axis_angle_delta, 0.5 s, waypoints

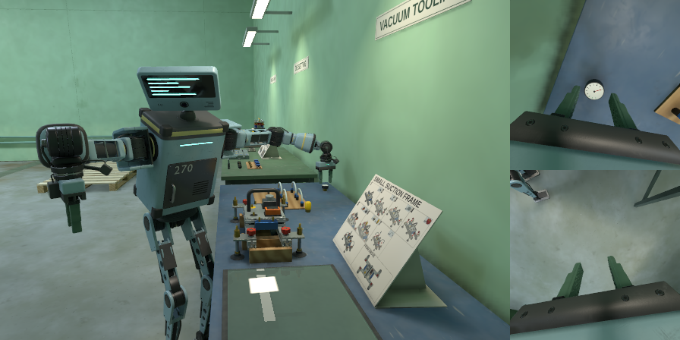R 522 -608 232, -1 0 -100, 100 -8 0, 46. L 281 804 60, 2 0 -100, -39 -92 -1, 54. Base. Camera 1396 -796 529, -72 66 -20, 68 73 -1

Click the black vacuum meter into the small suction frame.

right position: 0.0 0.0 0.0
left position: -0.1 0.2 -3.2; rotation: -0.58 0.38 0.72 0.7
